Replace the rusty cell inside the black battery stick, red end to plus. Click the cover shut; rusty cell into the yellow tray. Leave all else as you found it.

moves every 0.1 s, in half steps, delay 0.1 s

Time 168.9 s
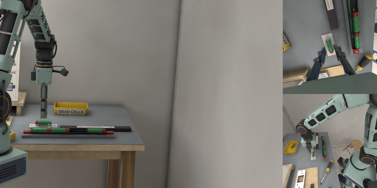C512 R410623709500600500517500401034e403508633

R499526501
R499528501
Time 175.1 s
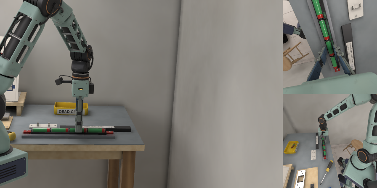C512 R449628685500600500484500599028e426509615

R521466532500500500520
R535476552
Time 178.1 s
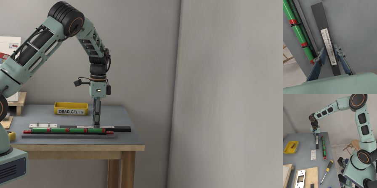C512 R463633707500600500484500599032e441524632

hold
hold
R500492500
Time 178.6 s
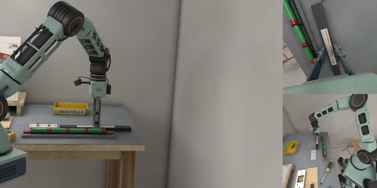C512 R463633707500600500484500599032e441524632

R494448497
R483450483
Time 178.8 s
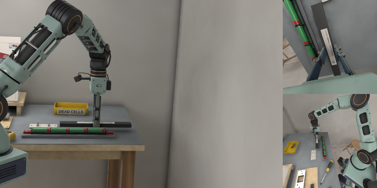C512 R463627707500600500484500599032e440523631

R469460469
R449474449
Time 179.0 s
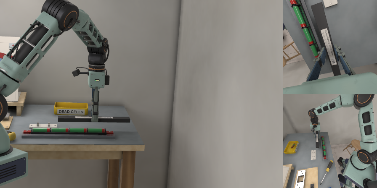C512 R461622705500600500484500599032e437520628

R432490435
R428498431
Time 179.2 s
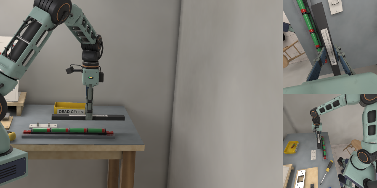C512 R454619699501600500484500599032e432515623

R433502434e445464456
R448510448
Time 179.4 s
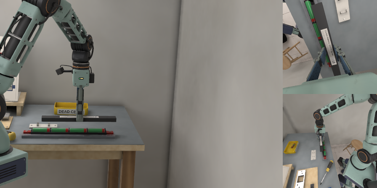C512 R448619693501600501484500599032e425509618

R465516465
R482514484
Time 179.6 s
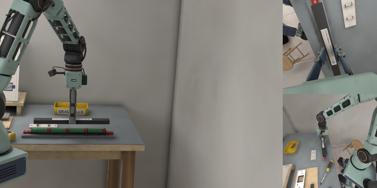C512 R442620686501600500484500599032e419506614

R496510496
R500506500
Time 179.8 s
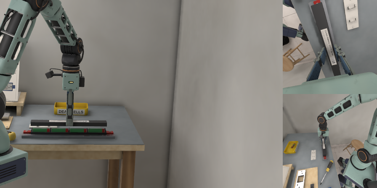C512 R440622684500600500484500599032e418506613

hold
hold
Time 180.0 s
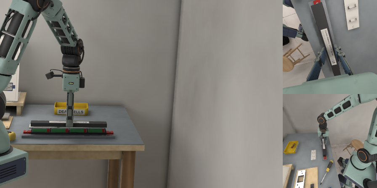C512 R440623684500600500484500599032e419506613

hold
R501502501
R501506501
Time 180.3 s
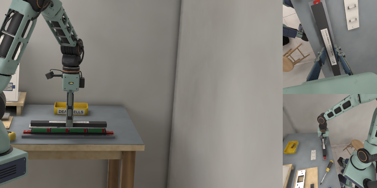C512 R440623684500600500484500599032e418506613

R500510500
R500514500
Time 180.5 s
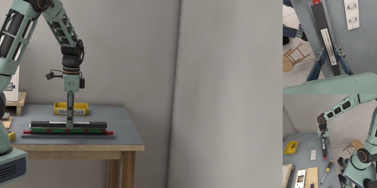C512 R440624685500600500484500599032e419506614

R500516500
R500516500
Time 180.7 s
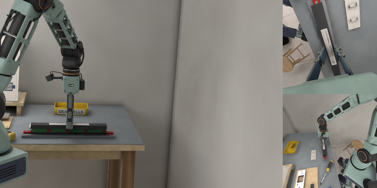C512 R440625685500600500484500599032e420507614

R500514500
R500508500
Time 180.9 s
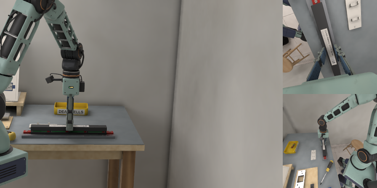C512 R440627685500600500484500599032e421507615

hold
R500500500
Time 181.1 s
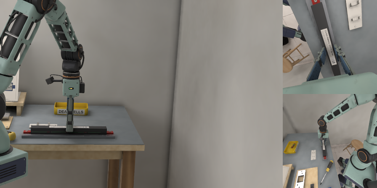C512 R440628685500600500484500599032e422507615

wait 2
R500504500
R500508500
R500512500
R500514500
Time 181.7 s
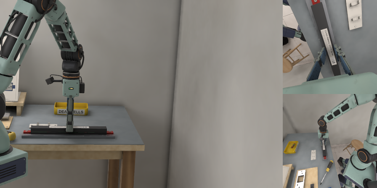C512 R440628685500600500484500599032e422507615

hold
hold
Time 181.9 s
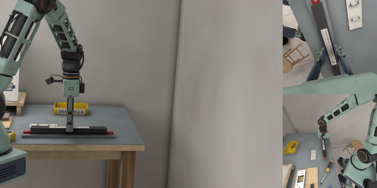C512 R440628685500600500484500599032e422507615

R500510500
R500506500
R500502500
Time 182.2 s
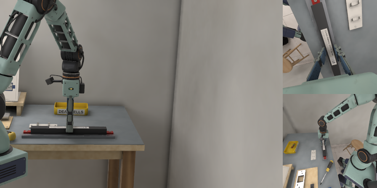C512 R440628685500600500484500599032e422508615

R500500500
R500498500
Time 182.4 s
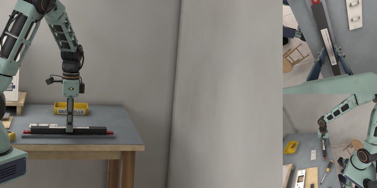C512 R440628685500600500484500599032e422507615

R500496500
hold
hold
R500500500
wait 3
R500500500500500500514
hold
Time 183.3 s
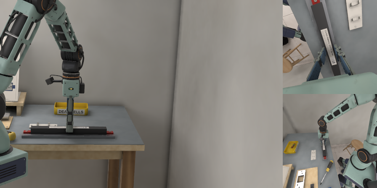C512 R440628685500600500484500599032e422507615

hold
hold
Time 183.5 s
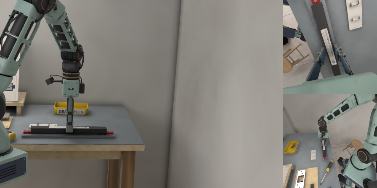C512 R440628685500600500484500599039e422507615

R500494500500500500540
R499480499500500500540
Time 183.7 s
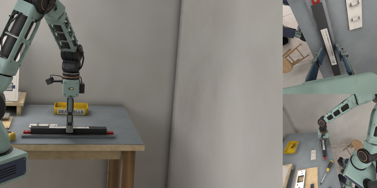C512 R440628685500600500484500599046e422507615

R499458499499500501540
R500432500499500501540
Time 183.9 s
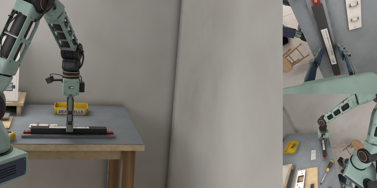C512 R440626685500600500484500599064e420507614

R501416501500500500540
R501410499500500500540
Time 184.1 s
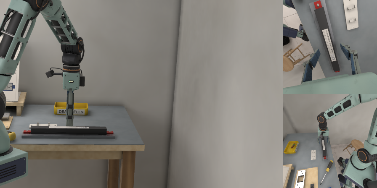C512 R440619685500600500484500599091e416505612

R501420499500500500533
R500444500
